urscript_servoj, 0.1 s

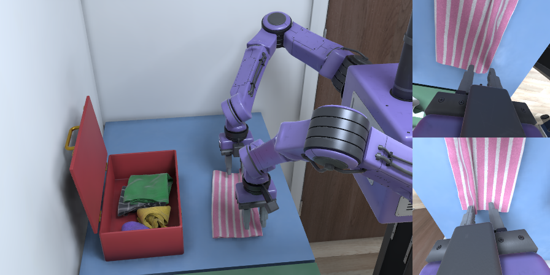R joints 114 54 54 124 -63 -82 -6, 407 -198 37, -1 -1 -100, 100 7 -1, 34. L joints 128 9 45 114 -45 -54 5, 387 31 39, -1 0 -100, -100 -7 1, 34. Torso joints 670. Base. Camera 560 856 890, -5 -82 -57, -100 7 -2
servoj([1.9868, 0.9407, 0.9343, 2.1612, -1.1073, -1.4329, -0.0967]) # right
rq_move(164) # right
servoj([2.2393, 0.1557, 0.7891, 1.9954, -0.7824, -0.9410, 0.0871]) # left
rq_move(163) # left
set_torso([0.670])
set_base([0.000, 0.000, 0.0000])

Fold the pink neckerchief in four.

servoj([2.0374, 0.9461, 0.9378, 2.1656, -1.0467, -1.4664, -0.0663]) # right
servoj([2.2937, 0.2062, 0.8160, 2.0144, -0.7151, -0.9989, 0.0624]) # left
set_base([0.000, 0.000, 0.0001])
